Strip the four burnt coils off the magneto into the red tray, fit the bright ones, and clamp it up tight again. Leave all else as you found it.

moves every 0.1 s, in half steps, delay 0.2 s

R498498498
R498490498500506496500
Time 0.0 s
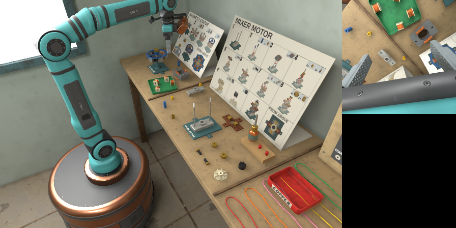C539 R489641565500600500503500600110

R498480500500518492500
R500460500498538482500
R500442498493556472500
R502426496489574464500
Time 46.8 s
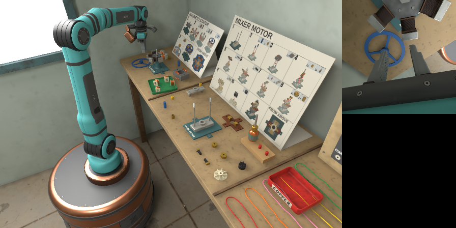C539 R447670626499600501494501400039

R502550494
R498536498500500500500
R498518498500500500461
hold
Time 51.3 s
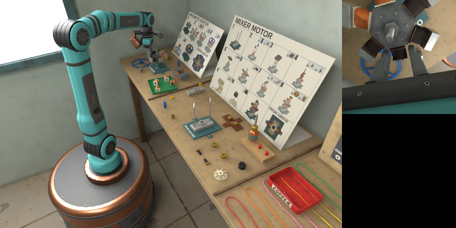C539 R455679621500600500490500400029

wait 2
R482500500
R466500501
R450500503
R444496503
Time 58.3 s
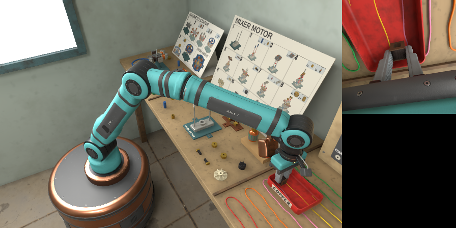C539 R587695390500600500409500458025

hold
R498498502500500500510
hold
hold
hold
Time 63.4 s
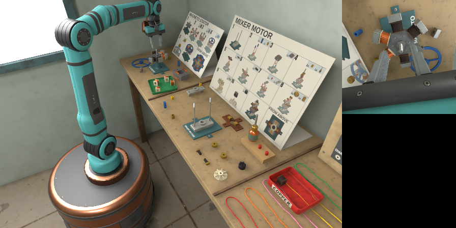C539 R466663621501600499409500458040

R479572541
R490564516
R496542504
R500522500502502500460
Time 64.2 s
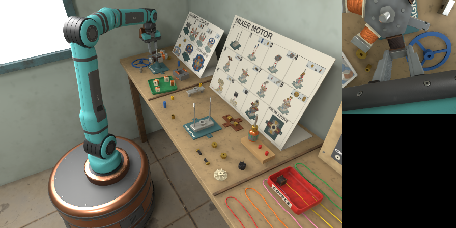C539 R459678634500600500409501459028

hold
R498480498
R498462498
R498444502
R500446512
R505482536
R512526562
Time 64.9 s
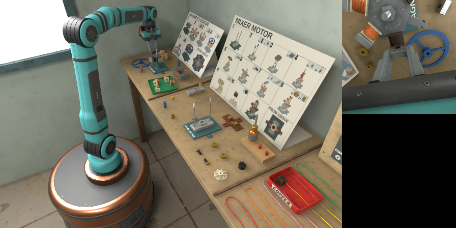C539 R459673634500600500409501459028

R514576582
R516604586
R512612568
R507602544
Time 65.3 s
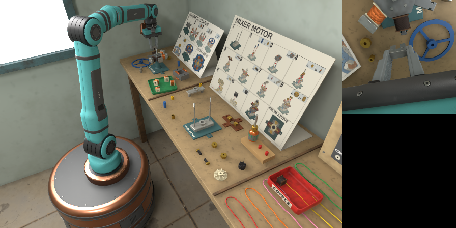C539 R461675643500600500409500459028

R500574518
R498548504
R498522498
R498508498
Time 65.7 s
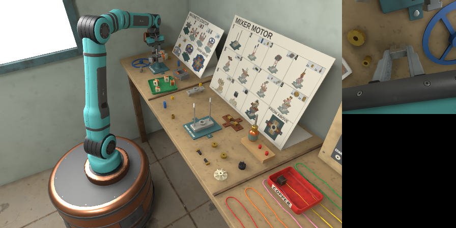C539 R463694653500600500409500459028

hold
hold
hold
hold
R498496496
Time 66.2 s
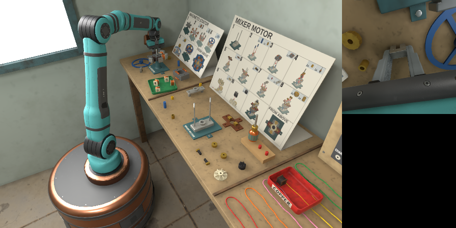C539 R463697653500600500409500459028

hold
hold
R500498496500500500512
hold
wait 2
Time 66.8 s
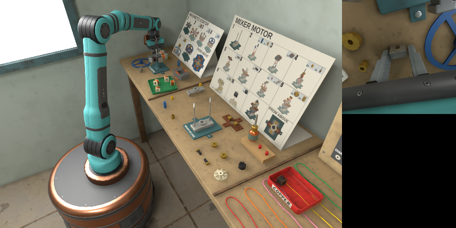C539 R463697652500600500409500459040

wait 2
R498476500
R498452496
R495418478
R495398456500500500495
R492388428
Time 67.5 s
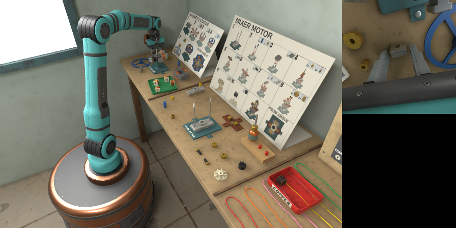C539 R463694652500600500409500459040

R492396410
R492416404
R492442414
R494486438
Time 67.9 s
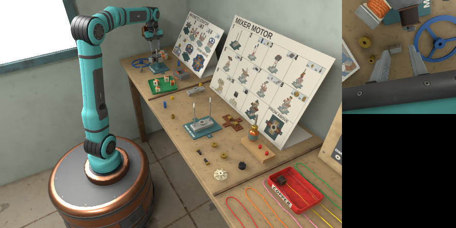C539 R462677643500600500409500459035

R495524462
R498548482
R498546494
R498530498
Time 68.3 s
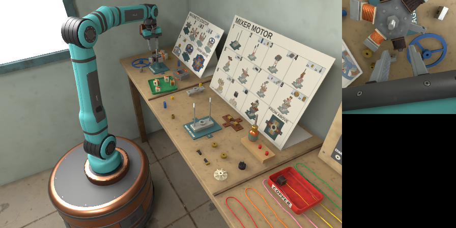C539 R461672631500600500409500459035

R498516498
hold
hold
hold
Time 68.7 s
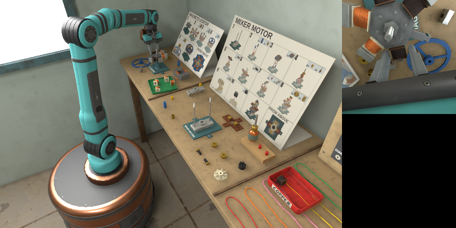C539 R461679630500600500409500459035

R498496498500500500465
hold
hold
R498498498
hold
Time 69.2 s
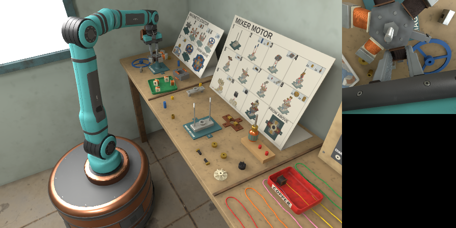C539 R461679630500600500409500459026

hold
R490498512
R485498528
R477496543
R475494547
R477476541
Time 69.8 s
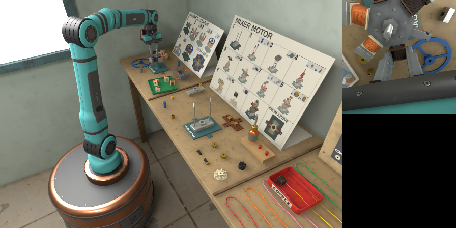C539 R460679632500600500409500459025

R485452528
R502422490
R521402447
R538400403
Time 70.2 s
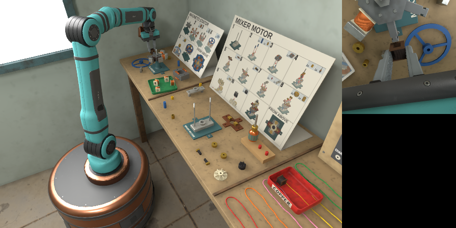C539 R457676639500600500409500459025

R547410379
R555426365
R559434360
R560442356
